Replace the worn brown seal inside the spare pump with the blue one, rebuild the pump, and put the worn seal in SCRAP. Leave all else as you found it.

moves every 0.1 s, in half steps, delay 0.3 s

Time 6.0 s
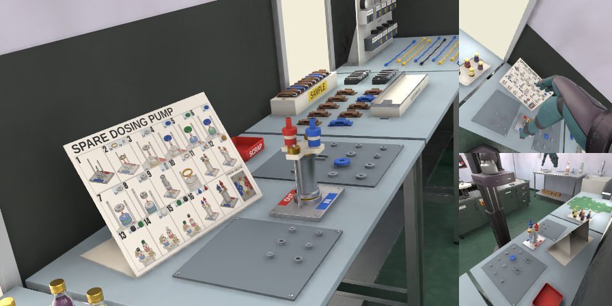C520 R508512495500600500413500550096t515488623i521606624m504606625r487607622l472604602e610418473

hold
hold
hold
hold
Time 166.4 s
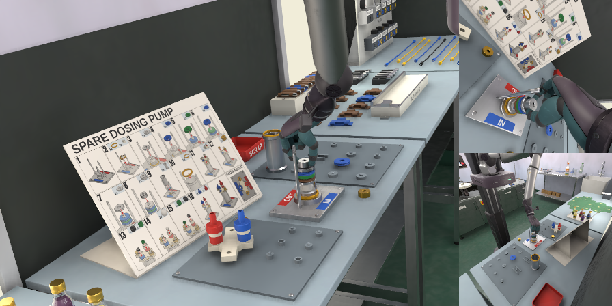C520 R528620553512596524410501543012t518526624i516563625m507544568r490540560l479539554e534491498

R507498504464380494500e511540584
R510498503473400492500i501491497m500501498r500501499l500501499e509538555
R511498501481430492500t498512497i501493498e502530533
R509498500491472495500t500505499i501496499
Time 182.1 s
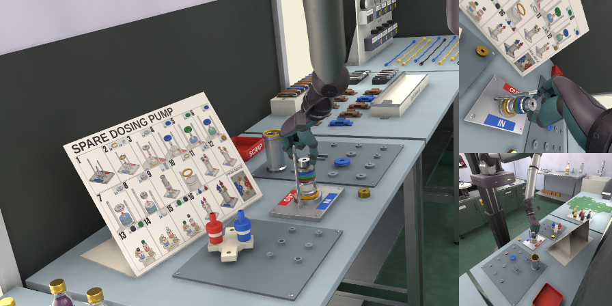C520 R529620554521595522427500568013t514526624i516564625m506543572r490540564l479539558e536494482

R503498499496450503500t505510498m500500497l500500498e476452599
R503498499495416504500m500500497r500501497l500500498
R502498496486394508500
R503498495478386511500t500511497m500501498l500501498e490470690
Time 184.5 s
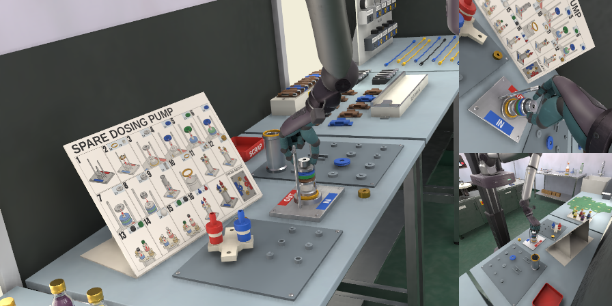C520 R528619554516596523418500557018t514522624i515566625m506543571r490540564l479539558e536494483

R499498493499498502500t504513497i501487496m500500497r500500497l501501498
R504498497496462503500t505512497i502487496m500500497l500500498e483464561
R506498497495426504500m500500497r500500497l500500498
R505498496489400508500
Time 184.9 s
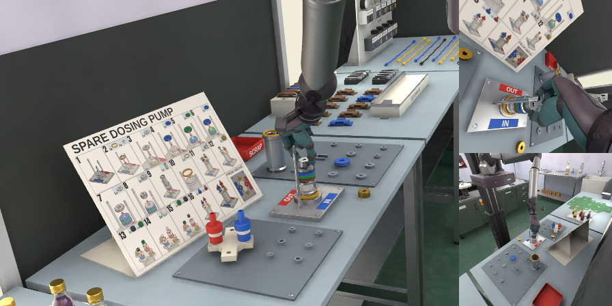C520 R528619553525595519440500580011t512527624i515564625m506544569r490541561l479540555e539498472

R505498496481386510500m500500497r500501497l500501498
R505498496472384510500
R505498496466384509500e503506661
R505498496463384505500m500501499r499501499l500501499e509522630
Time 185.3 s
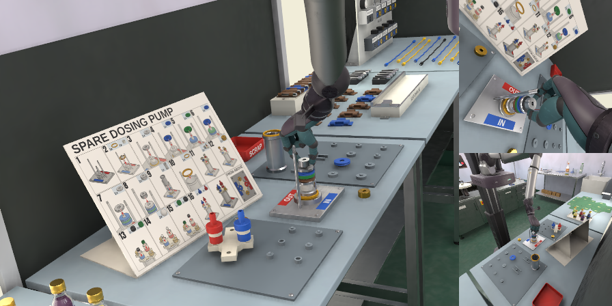C520 R528619554515596525414500551012t515527624i516563625m506544565r490541558l479540553e535492492

R506498497462380498500
R508498498466386491500t503515497i501490497r500501499e511542576
R511498497476412489500
R511498497486446492500t503510498i501493498
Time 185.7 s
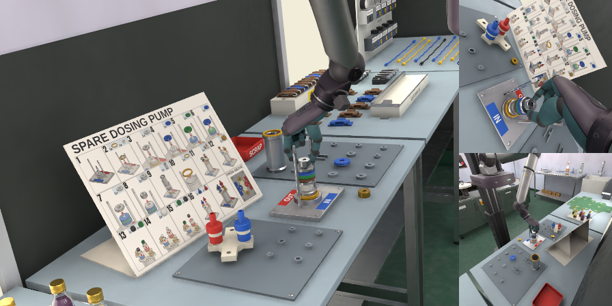C520 R527619554499599512401500489013t514526624i516562624m506544563r490542556l478541551e535494515

R510500494496486498500t501501499i501497499
R509500491505524503500t501497500i501500499r499500500
R506500489515566506500t501495500i501501499e496474470
R501500494524598506500e492466443
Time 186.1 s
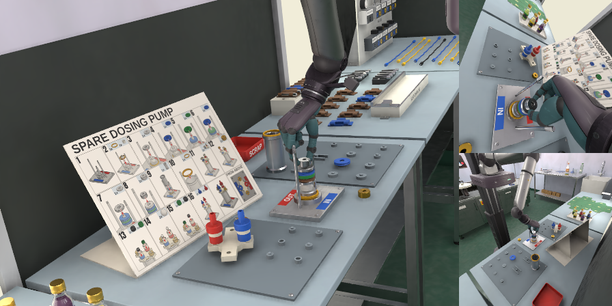C520 R528619553500600499416500446012t513527624i515564625m506545563r490543556l478542551e536498520

R500500496529612505500
R502500496532616499500
R504500497531616494500e494484357
R503500499528618490500t502501500i499502501m500499505r500498505l501498504
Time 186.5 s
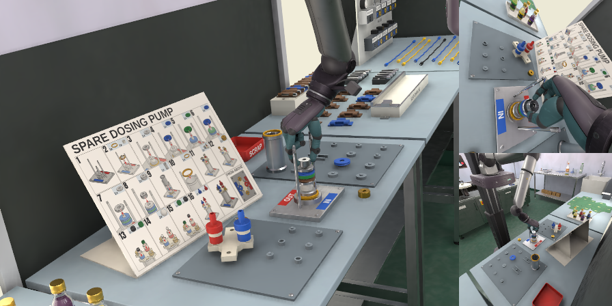C520 R527619552498600507402499478018t513522624i516565624m506545563r489542556l478542551e535493514

R503500499524620490500i499500501m500499511r501498510l501497509
R505502498516622491500m500499510
R502500492508600493500t501502500i500501500r500500505
R500500488501564498500t501507499i501496499m500500501r500500501l500501500
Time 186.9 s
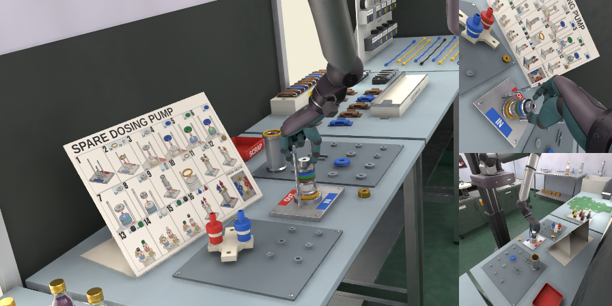C520 R527619553510597522409500541019t514521624i515567625m506544566r490541559l478540553e535492491

R499500490500528500500t501511498i501491498m500500497r500500497l500500498
R504500497500502500500t500504501i500498501m500500501r500500501l501500500
R506500501499468502500t500499501i499500500r500500501l500500501
R508498502496432503500t501505499i501494498m500501500r499500500l500501500e474454615
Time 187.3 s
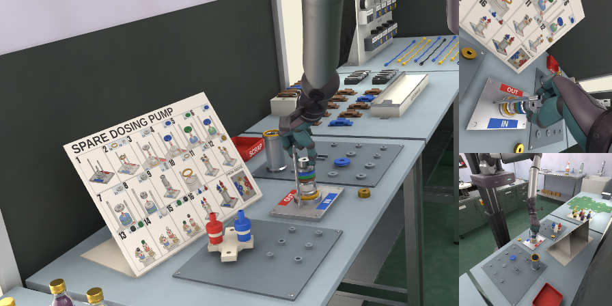C520 R528619553524595518439500580014t515526624i516566625m507543573r490540565l479539559e539498472

R508498502492404507500t501511497i502488496m500500497r500500497l500500497
R507498499483388511500t500512497i502488497l501500497
R506498497474382511500t498514496i501489497m500500497r500500497l501501497
R505496498467382510500m500500497r500500497l501501498e504498668
